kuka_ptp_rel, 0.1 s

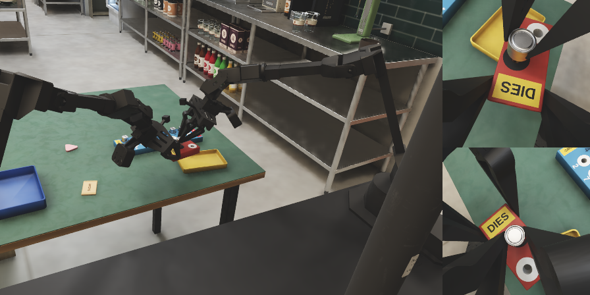R joints 44 29 78 21 49 139, 432 -34 928, 12 48 -87, 97 -26 -1, 17. L joints 46 32 84 33 35 127, 419 2 893, 14 -60 -79, -97 -23 1, 44. Camera -365 344 1422, 73 -46 -50, -48 -87 11

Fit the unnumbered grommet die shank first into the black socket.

R: PTP_REL {A1 0.00, A2 0.12, A3 0.66, A4 0.30, A5 -0.81, A6 -0.16}
R: GRIP(7.4)
L: GRIP(39.3)
